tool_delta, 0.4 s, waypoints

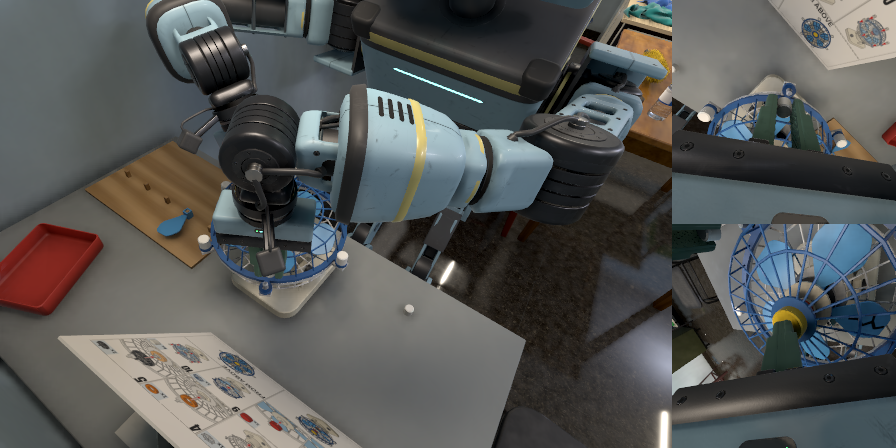R -53 414 418, 41 86 -30, -72 51 48, 0. L -52 424 286, -1 100 0, -100 -1 5, 17. Base. Camera 644, 7 75 66, 100 -10 0

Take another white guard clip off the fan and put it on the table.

R499506512498498501501 L514405496501500487483 B500500500
